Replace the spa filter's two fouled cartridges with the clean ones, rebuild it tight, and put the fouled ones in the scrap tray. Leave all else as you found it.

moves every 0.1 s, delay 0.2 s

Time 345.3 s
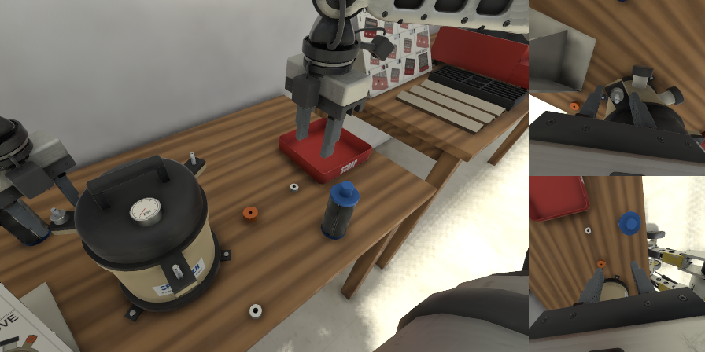C545 R520569334500600500558500419048e590517315 L419587311500600500553500585048e389518247

L500500500500500500461
hold
R493496498 L500494500
R480489493 L500483500
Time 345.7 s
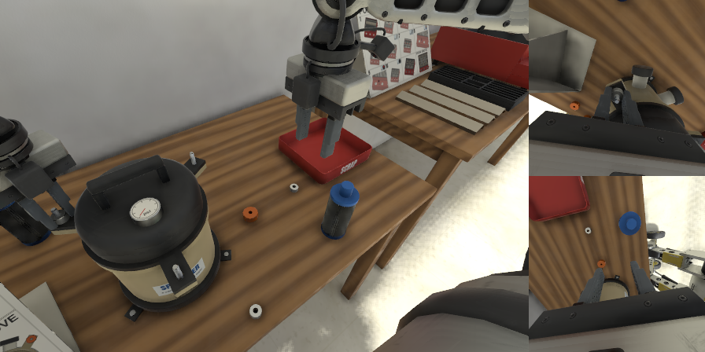C545 R520569334500600500558500419048e590517315 L419587311500600500553500585019e389518247

R466482489 L500476499500501500500
R456477486 L500475498500502499500e501486495
R450475485 L501478491500505499500
R448474485e451474509 L502483481500509500500
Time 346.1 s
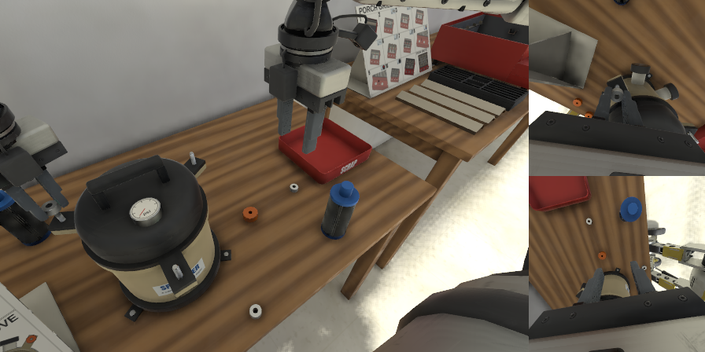C545 R510564331500600500558500419048e583514319 L419580310500600500554500584019e389515246

R447476486 L506494470500513500500
R446478488 L510506462500516500500
R445483488 L514519458500519500500
R444490487 L517530458499522500500
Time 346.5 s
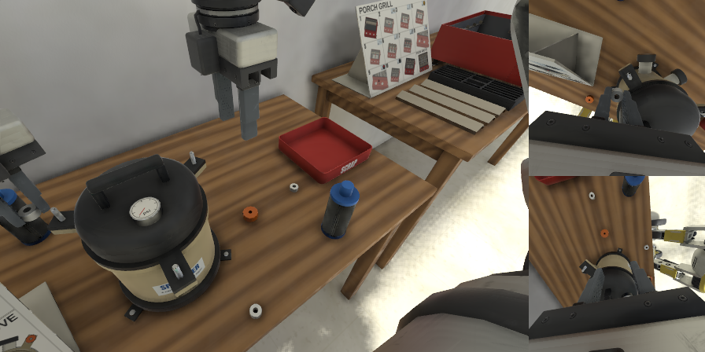C545 R487553325500600500558500419048e562503323 L421574301500600500566500575019e386511240

R446500486e447494494 L520539460499523500500e491514488
R450512485e451499493 L520544464500523500500e494515494
R459522484 L520547469500518499500
R468528485 L520550475500509499500
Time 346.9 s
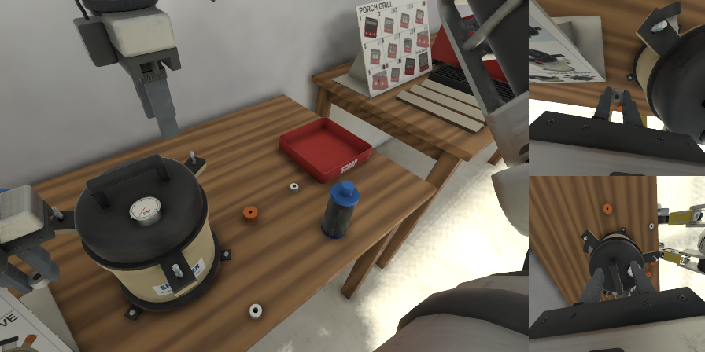C545 R464550319500600500558500419048e538498323 L428588283500600500587500550019e381516232

R480530490 L520553482
R491531496 L519554488
R498527499 L516551493500500500500e509527522
R500519500 L511543498
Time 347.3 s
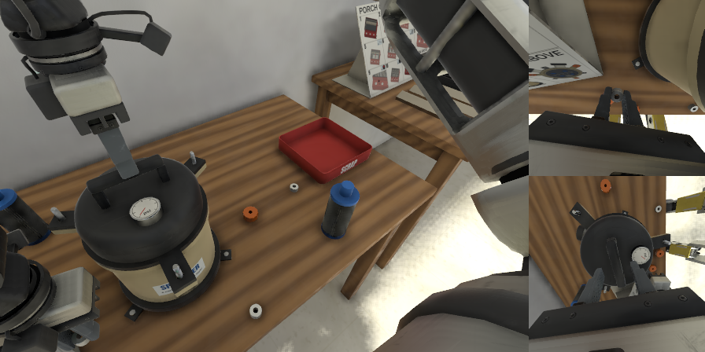C545 R452562314500600500558500419048e524502321 L436610273500600500592500539019e381526235

R501511500 L505532500
L501521500
L500511500
hold
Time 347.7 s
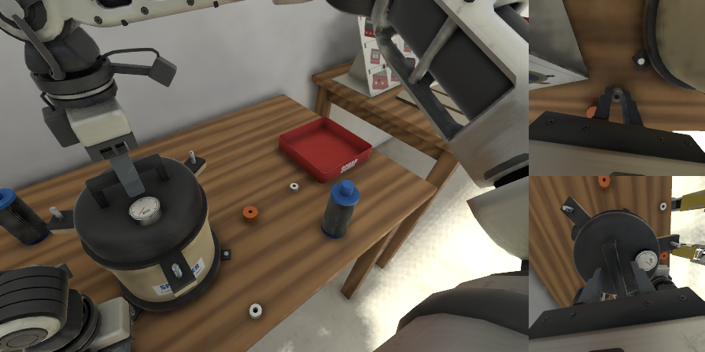C545 R452569314500600500558500419048e523506322 L440627272500600500592500539019e384537242

hold
hold
R500500500500500500460 L500501500500500500529
R500500501500500500460
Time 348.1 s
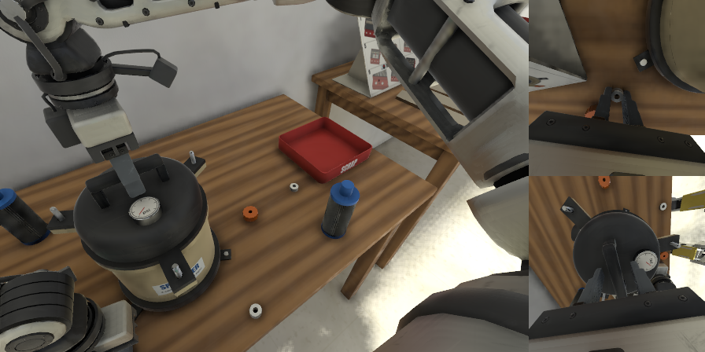C545 R452569314500600500558500419048e523506323 L440628272500600500592500539019e384538242

R500500501500500500473
L500500501
R500494500 L499493501
R500482500 L498480500
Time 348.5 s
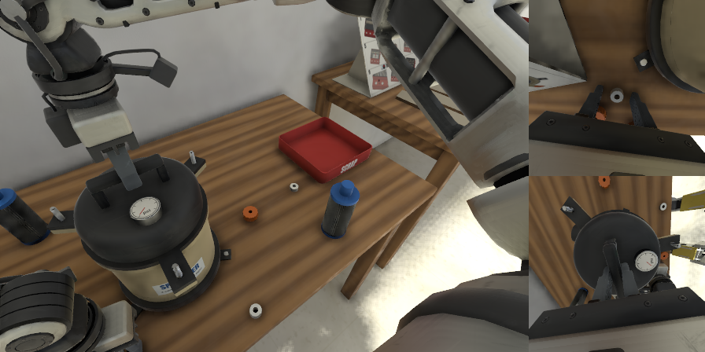C545 R452569314500600500558500419018e523506323 L440628272500600500592500539048e384539242

R500472501500500500500 L493466500
R500468503 L484455501
R503470513 L478449506e490466476
R507470529 L477446512
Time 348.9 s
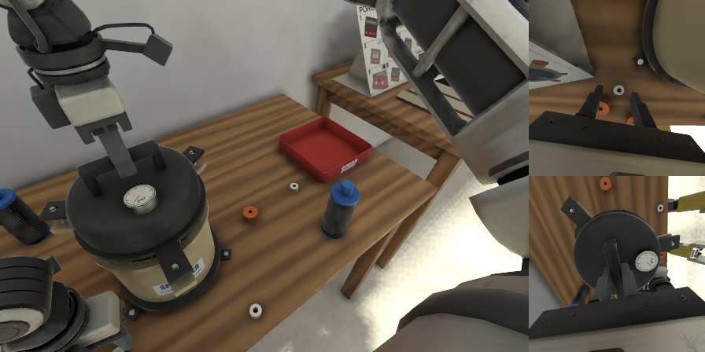C545 R452563314500600500558500419018e524504322 L439620272500600500592500539048e383534240

R512472541 L479447520
R514476547 L482449527
R515481550 L483451534
R517488552 L483455539
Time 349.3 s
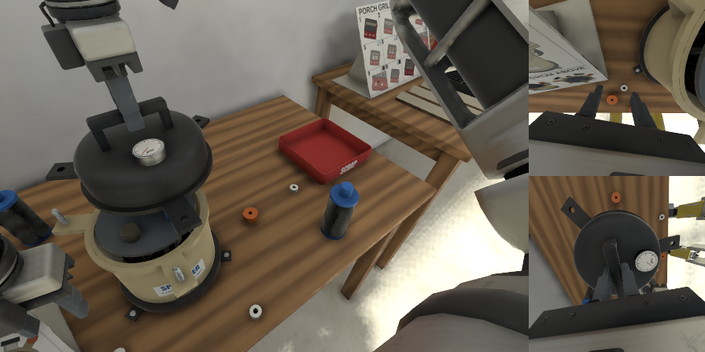C545 R456551327500600500559500419018e527501322 L429596279500600500592500539048e379522230

R518497553 L479461542501500501500e510484513
R519504552 L473467544504500502500e510486512
R519512550 L465475544505500503500e508493512
R519518548 L459483543506500503500e506499512
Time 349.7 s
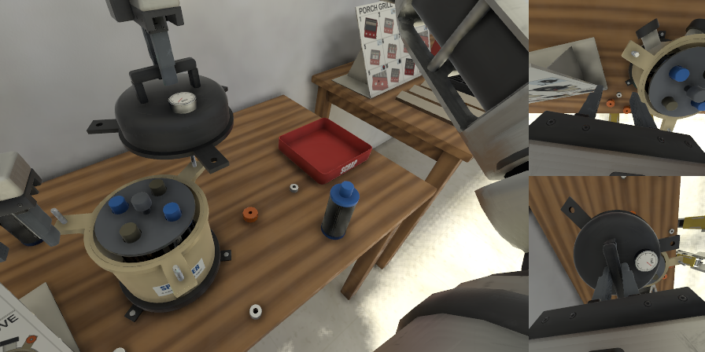C545 R462547347500600500559500419018e529503323 L422579294500600501592500539048e382514234

R519527543 L453493540506500502500e504506512
R518534539 L449502537506500502500e504508513
R517540533 L446509533505500503500
R515544526 L445513530505500503500
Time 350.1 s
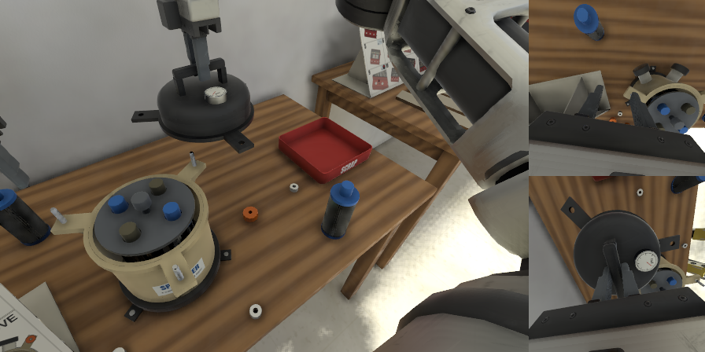C545 R472556369500600500559500419018e528510325 L402571314497600509592499538048e385513239

R514548518 L447516526505500502500
R513551512 L450518522503500502500
R510553507 L461519516
R508553504 L476518510
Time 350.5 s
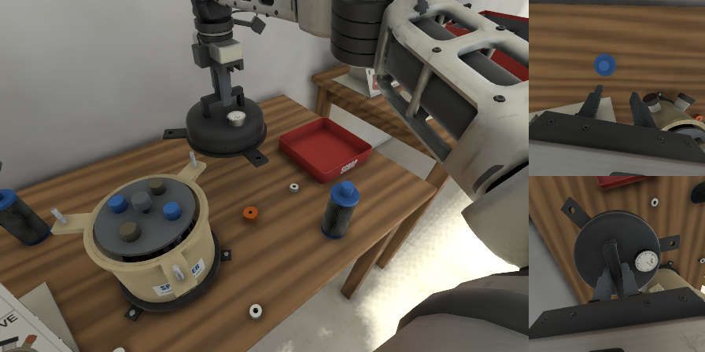C545 R478577380500600500558500419018e529521328 L380576327495599515592499538048e388519245

R506550501 L488514504
R504546499 L495507501
R502536499
R500523499
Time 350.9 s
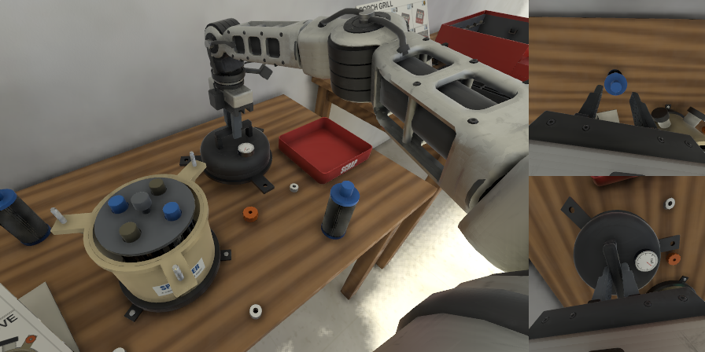C545 R481600382500600500558500419018e531532330 L371582330494599516592500538048e391525251

R500510500
R500502499
hold
hold
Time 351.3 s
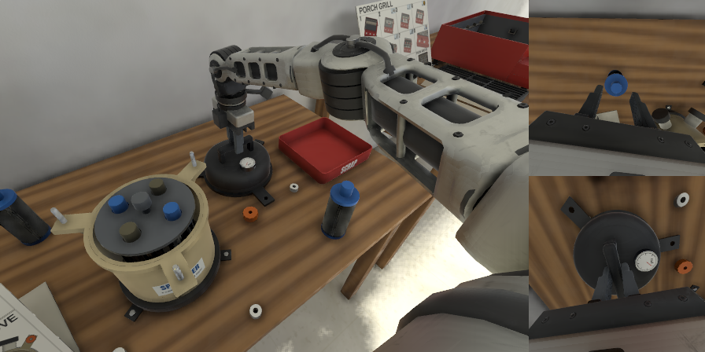C545 R482609381500600500559500419018e529539329 L371583331493598516592500538048e391525252

R500502500500500500530
hold
hold
hold
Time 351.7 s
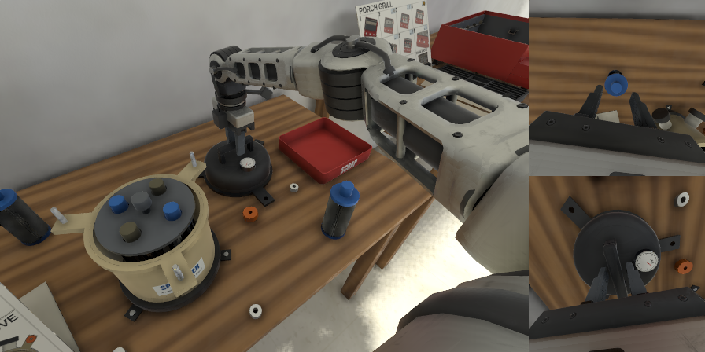C545 R482609381500600500559500419046e529539329 L371583331493598516592500538048e391525252

R500493500 L500505500
R500480500 L500516500
R499472496 L501525500
R495471488e511476503 L501527501e502509502
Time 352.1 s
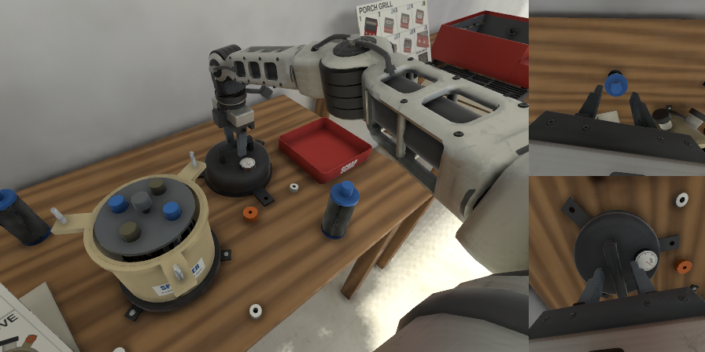C545 R482607381500600500559500419048e529538329 L371584331493598516592500538048e391526252

R490470477 L500523501
R486465465500501500500 L500516500
R482461457 L500510500
R480460453499501500500
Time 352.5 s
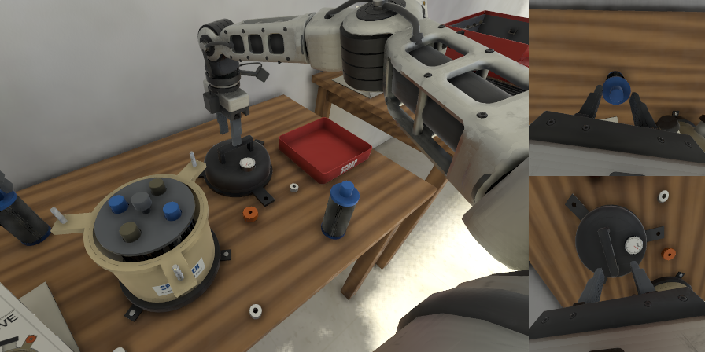C545 R479594374500600500558500419048e534529330 L371595331493599516592500538048e392530253

R480463452499502500500 L500501500
R479465451
R478470448499501500500
R476477445499501500500
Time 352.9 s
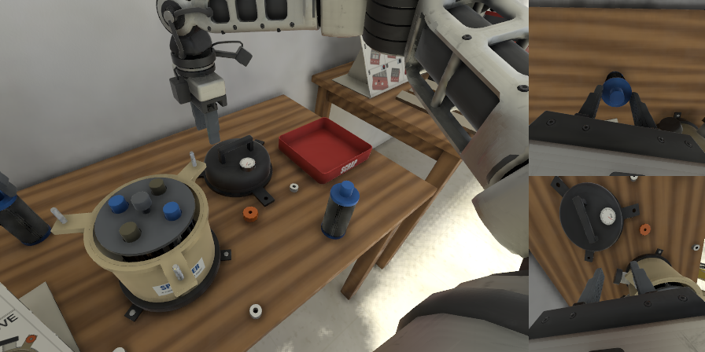C545 R470578355500600500556501417048e538518329 L371596331493599516592500538048e392531253

R475488444500502499500
R474498443e477489491
R476507447499501500500e477494492
R480513456499501500500e478499493
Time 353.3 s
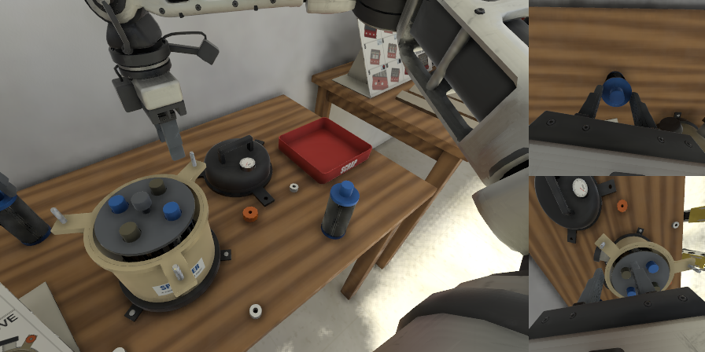C545 R461570334500600500555500417048e533510327 L371596331493598516592500538048e392531253

R486518470
R493523484
R497524494
R499519500
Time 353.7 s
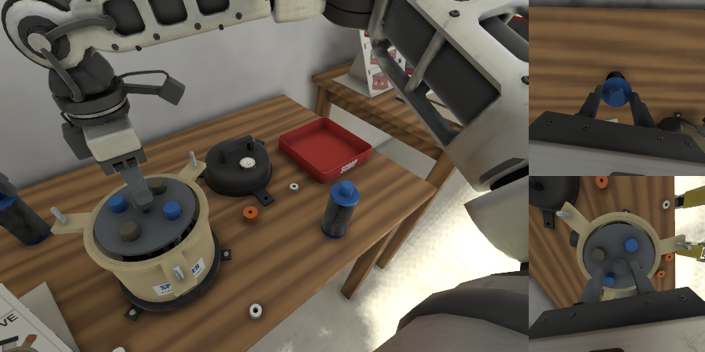C545 R452576315501600500554500416048e523509324 L371596331493598516592500538048e392531253

R500512501
R500505501
hold
R500500500
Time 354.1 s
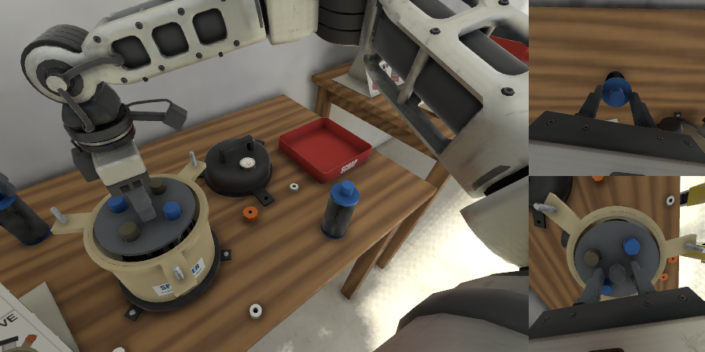C545 R452583314500600500554500416048e521513324 L371596331493598516592500538048e392531253

hold
R500500500500500500460
R500500500500500500460
R500500500500500500460
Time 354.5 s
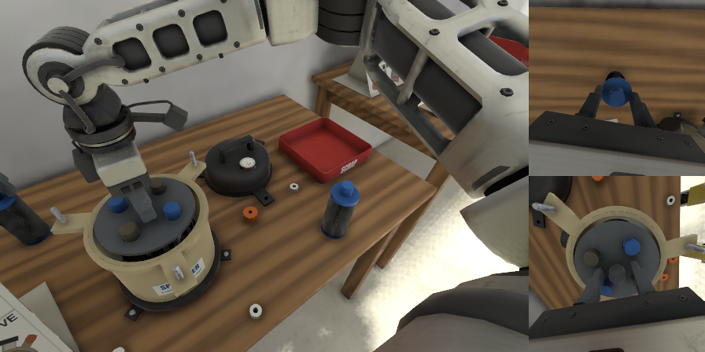C545 R452583314500600500554500416048e521513324 L371596331493598516592500538048e392531253

R500500500500500500490
R500494500500500500490
R500483500500500500490
R501475500
